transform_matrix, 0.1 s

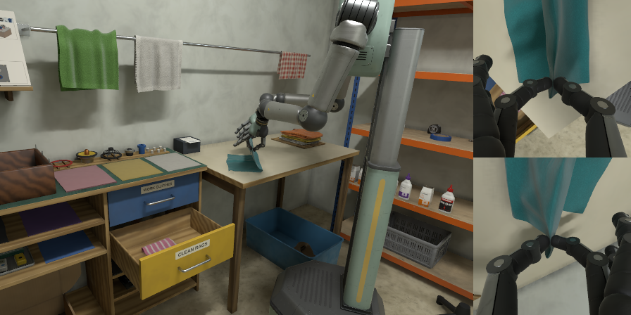R 537 -328 882, 36 -11 -93, 78 57 24, 0, tips 0 -12 143, 23 78 145, 0 5 143, -23 78 145. L 460 -98 881, 28 -27 -92, -96 -18 -23, 0, tips 0 11 144, 23 -78 145, 0 -7 145, -23 -88 141. Base. Camera 102 1382 1286, 27 -92 -29, -95 -30 6
right matrix: -0.508 0.784 0.357 0.537 0.812 0.574 -0.105 -0.328 -0.287 0.236 -0.928 0.882; gripper: 0.000; thumb: 0.000 -0.012 0.143; index: 0.023 0.078 0.145; middle: 0.000 0.005 0.143; ring: -0.023 0.078 0.145
left matrix: 0.102 -0.956 0.276 0.460 -0.947 -0.178 -0.269 -0.098 0.306 -0.234 -0.923 0.881; gripper: 0.000; thumb: 0.000 0.011 0.144; index: 0.023 -0.078 0.145; middle: 0.000 -0.007 0.145; ring: -0.023 -0.088 0.141
base: 0.000 0.000 0.000

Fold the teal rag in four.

right matrix: -0.508 0.784 0.356 0.537 0.812 0.574 -0.105 -0.328 -0.287 0.236 -0.929 0.882; thumb: 0.000 -0.001 0.138; middle: 0.000 -0.009 0.137
left matrix: 0.101 -0.956 0.276 0.460 -0.947 -0.178 -0.269 -0.098 0.306 -0.234 -0.923 0.881; thumb: 0.000 0.006 0.142; middle: 0.000 -0.002 0.142; ring: -0.023 -0.089 0.140
